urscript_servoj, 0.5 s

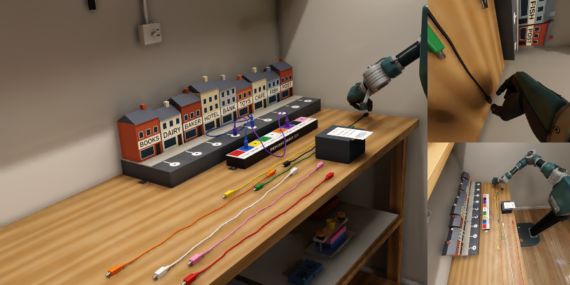R joints 88 75 -124 92 16 -51 53, 516 -558 35, -3 -70 -72, 100 -5 0, 13, tips 15 27 124, 15 67 126, 6 43 74, -10 40 66, -22 39 60. Torso joints 693. Base. Camera -220 1153 550, 62 -71 -32, -77 -64 -8
servoj([1.5316, 1.3014, -2.1658, 1.6130, 0.2825, -0.8987, 0.9253])
rq_move(221)
set_thumb([0.015, 0.027, 0.124])
set_index([0.015, 0.067, 0.126])
set_middle([0.006, 0.043, 0.074])
set_ring([-0.010, 0.040, 0.066])
set_little([-0.022, 0.039, 0.060])
set_torso([0.693])
set_base([0.000, 0.000, 0.0000])

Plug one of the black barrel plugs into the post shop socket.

servoj([1.4621, 1.2737, -2.1658, 1.5317, 0.2286, -0.8271, 0.9945])
rq_move(222)
set_index([0.015, 0.067, 0.125])
set_little([-0.021, 0.039, 0.060])
set_base([0.000, 0.000, -0.0006])
